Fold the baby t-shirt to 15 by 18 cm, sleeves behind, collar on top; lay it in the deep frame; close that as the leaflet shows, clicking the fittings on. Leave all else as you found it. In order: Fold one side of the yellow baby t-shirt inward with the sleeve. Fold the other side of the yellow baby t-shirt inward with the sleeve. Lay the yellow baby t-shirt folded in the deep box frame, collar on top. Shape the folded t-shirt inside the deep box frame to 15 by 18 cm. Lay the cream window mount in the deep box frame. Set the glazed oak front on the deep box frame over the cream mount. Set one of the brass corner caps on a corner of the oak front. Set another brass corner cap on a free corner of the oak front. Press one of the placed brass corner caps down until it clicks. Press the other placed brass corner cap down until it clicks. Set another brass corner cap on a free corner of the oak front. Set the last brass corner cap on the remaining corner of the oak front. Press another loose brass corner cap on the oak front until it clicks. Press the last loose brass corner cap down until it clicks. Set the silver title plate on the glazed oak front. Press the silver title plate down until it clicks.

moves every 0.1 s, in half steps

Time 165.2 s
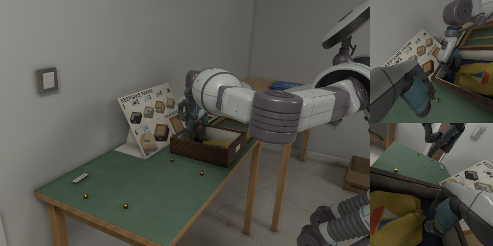C520 R519643599500600500416500445020t522530653i523586655m509555593e635614671 L507614556500600500544500410000t530446600i526441653m509445593e555556424

R499512498
R499512498
R500514500
R500512500
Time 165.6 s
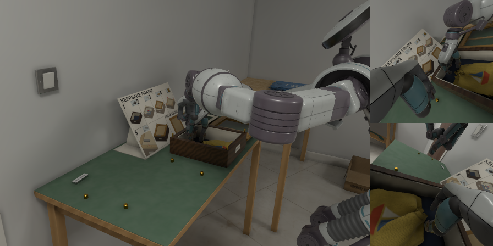C520 R519646599500600500416500445020t522530653i523586655m509555593e635615671 L507614556500600500544500410000t530446600i526441653m509445593e555556424

R500512500
R500512500
R500512500
R500512500
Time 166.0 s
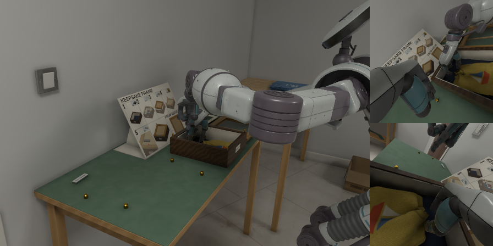C520 R519648599500600500416500445020t522530653i523586655m509555593e636617670 L507614556500600500544500410000t530446600i526441653m509445593e555556424

R500512500
R500514500
R500510500
hold
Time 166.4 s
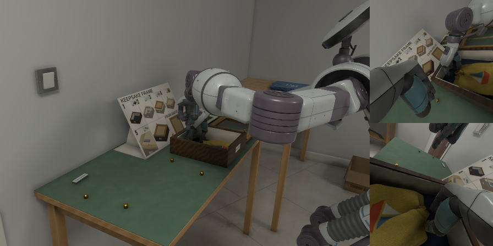C520 R519650599500600500416500445020t522530653i523586655m509555593e636618670 L507614556500600500544500410000t530446600i526441653m509445593e555556424

R500500500500498500500
hold
hold
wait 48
R503500498
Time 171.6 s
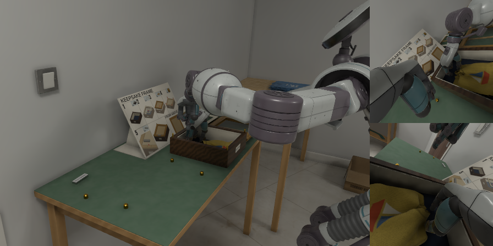C520 R519650599500600500417500445020t522530653i523586655m509555593e636618670 L507614556500600500544500410000t530446600i526441653m509445593e555556424

R507498495
R508498494500502500500
R508498494e503496505
R508500494
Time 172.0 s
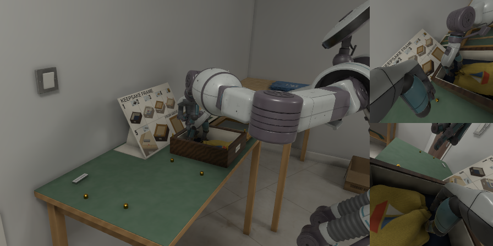C520 R521650598500600500416500446020t522530653i523586655m509555593e637618670 L507614556500600500544500410000t530446600i526441653m509445593e555556424

R507500495
R505500497
hold
hold
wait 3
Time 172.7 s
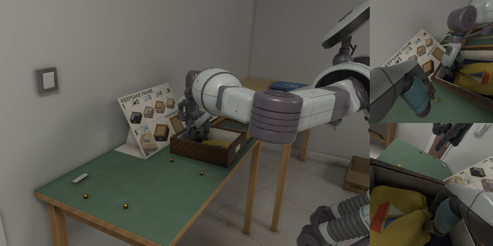C520 R522650597500600500416500445020t522530653i523586655m509555593e637618671 L507614556500600500544500410000t530446600i526441653m509445593e555556424

Rt500503500i501496500
Rt500505500i501494500
hold
Rt500504500i500494500
Rt500503500i500494500
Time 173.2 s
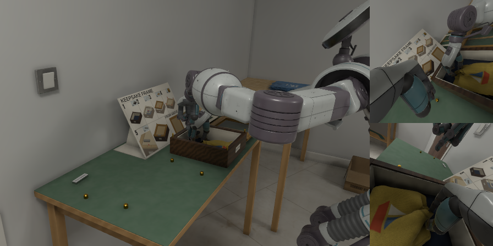C520 R522650597500600500416500445012t522535653i523580655m509555593e637618671 L507614556500600500544500410000t530446600i526441653m509445593e555556424

Rt499503500i500494500
Rt500503500i501494500
Rt500504500i501494500
Rt500504500i501494500
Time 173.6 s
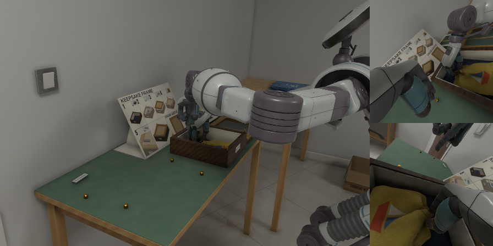C520 R522650597500600500416500445005t521538653i524573655m509555593e637618671 L507614556500600500544500410000t530446600i526441653m509445593e555556424

Rt500504500i501494500
Rt500504500i501494500
Rt500504500i501494499
Rt500504500i501494499
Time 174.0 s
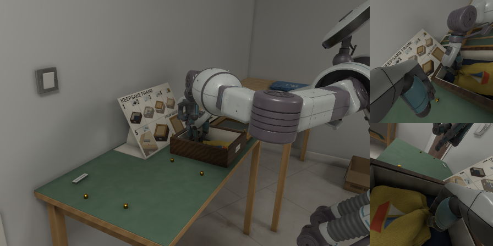C520 R522650597500600500416500445000t522543653i525566655m509555593e637618671 L507614556500600500544500410000t530446600i526441653m509445593e555556424

Rt500505500i501495499
Rt500506500i500496499
Rt500506500
Rt500510497i501490497m500500499
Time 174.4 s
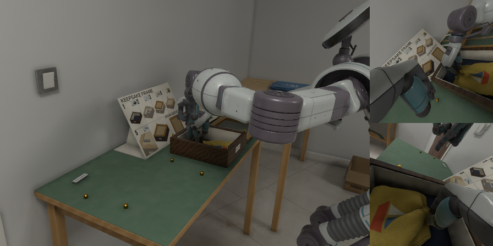C520 R522650597500600500416500445000t521544654i525565655m509555593e637618671 L507614556500600500544500410000t530446600i526441653m509445593e555556424

Rt503527489i505473488m500500496
Rt505542480i509458477
Rt506546476i510454472m500500496
Rm500500496
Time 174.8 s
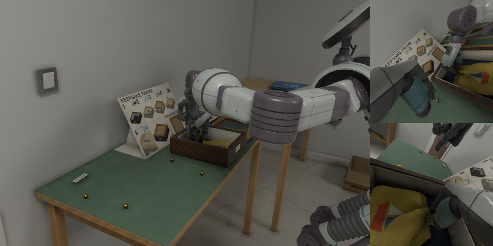C520 R522650597500600500416500445000t522545654i525564655m509555589e637618671 L507614556500600500544500410000t530446600i526441653m509445593e555556424

Rm500500496
Rm500500496
Rm500500496
Rm500500496
